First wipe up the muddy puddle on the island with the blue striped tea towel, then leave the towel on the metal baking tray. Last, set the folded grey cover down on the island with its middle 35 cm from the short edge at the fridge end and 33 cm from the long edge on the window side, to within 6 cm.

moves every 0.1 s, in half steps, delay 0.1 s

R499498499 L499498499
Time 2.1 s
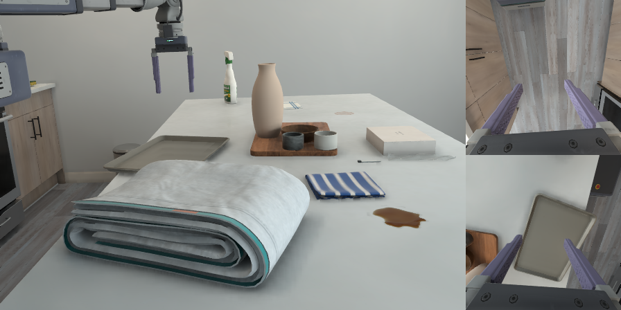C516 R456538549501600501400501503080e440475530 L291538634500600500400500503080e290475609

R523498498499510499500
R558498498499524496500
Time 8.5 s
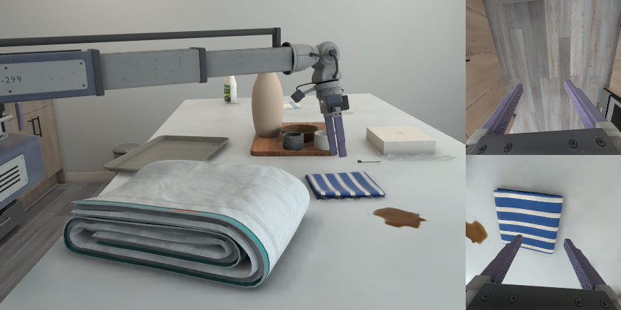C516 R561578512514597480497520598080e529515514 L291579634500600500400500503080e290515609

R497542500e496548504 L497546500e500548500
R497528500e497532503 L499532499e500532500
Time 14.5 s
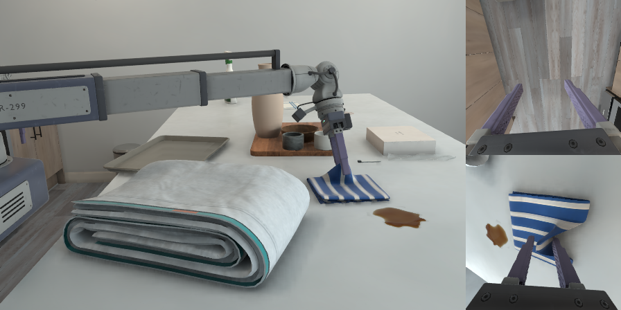C516 R561584496515590460498541591032e529528512 L291590634500600500400500503080e290528609

R499504514
R500500508 L500498500
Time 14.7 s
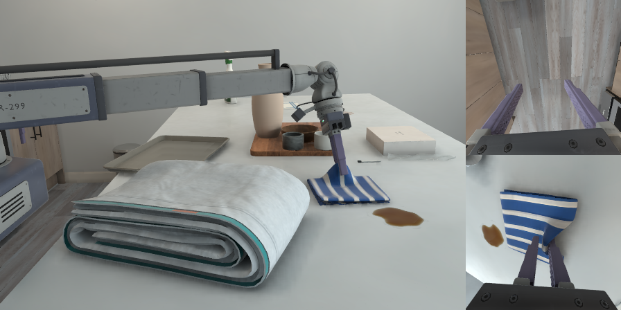C516 R561585498515591462498539592016e529528512 L291590634500600500400500503080e289528609

hold
hold
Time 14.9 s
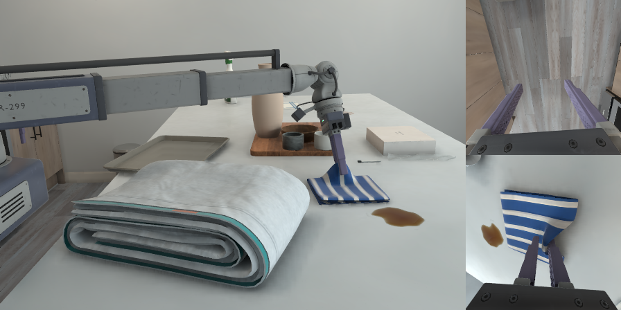C516 R561585499515591462498538592016e529528513 L291590634500600500400500503080e290528609

hold
R512500475503504500500
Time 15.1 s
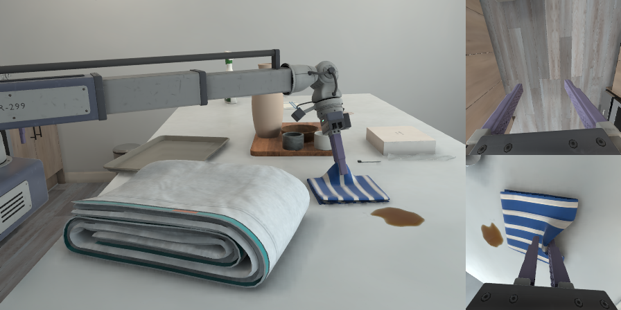C516 R561585499515591462498539592016e529528513 L291590634500600500400500503080e290528609

R523500448503508500500
R534500428500510500500
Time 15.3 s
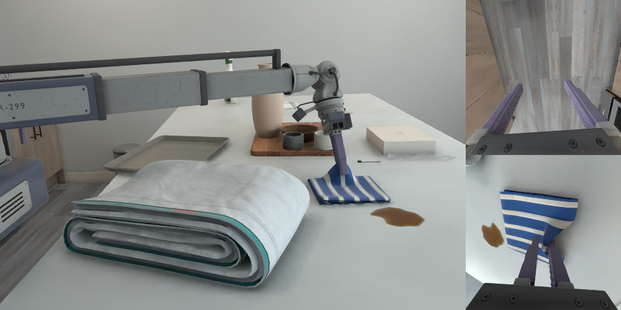C516 R562585496514592463499538593016e529528512 L290590634500600500400500503080e290528609

R537500425500510500500
R537500425500510500500
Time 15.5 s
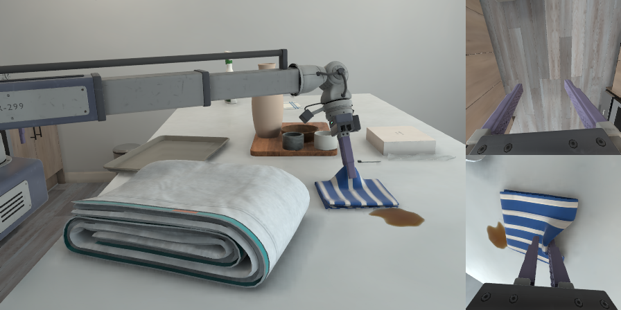C516 R565585490513592462502538592016e533528506 L290590634500600500400500503080e289528609

R535500426500510500500
R534500425500512500500
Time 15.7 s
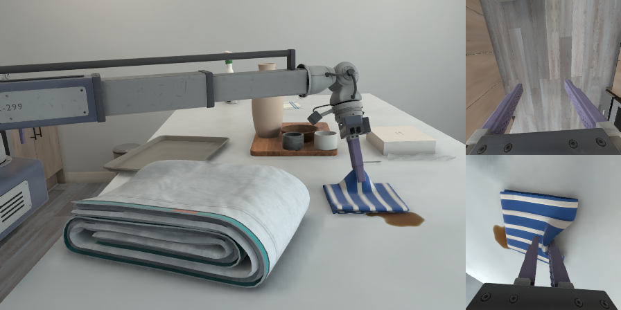C516 R568585485512592462505538592016e537528501 L290590634500600500400500503080e289528609

R532500423500512500500
R531500422500510500500
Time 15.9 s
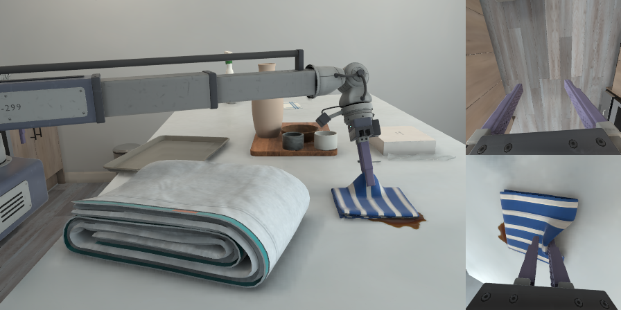C516 R572585476510592461509538592016e541528495 L291590634500600500400500503080e290528609

R531500422500510500500
R534500425500510500500
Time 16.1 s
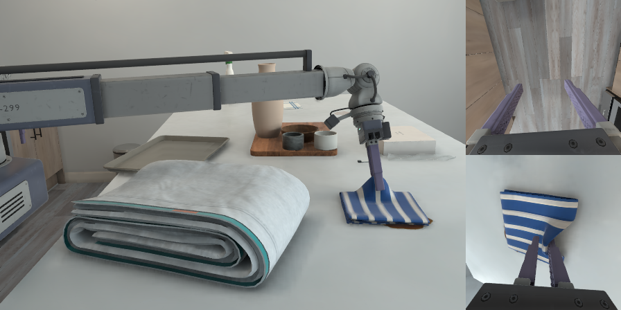C516 R574585471509592461512538592016e544528489 L291590634500600500400500503080e290528609

R538500426500510500500
R544500429500508500500
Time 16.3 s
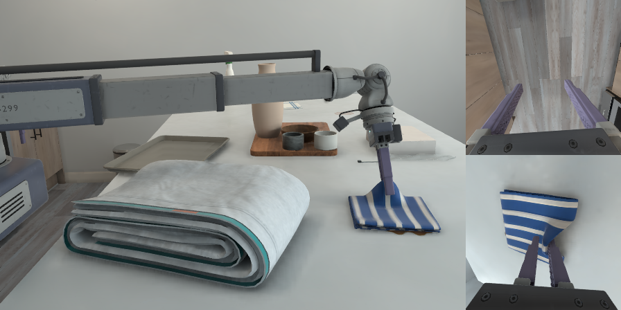C516 R578585462507592460516538591016e548528483 L291590634500600500400500503080e290528609

R546500438501508499500
R541500462
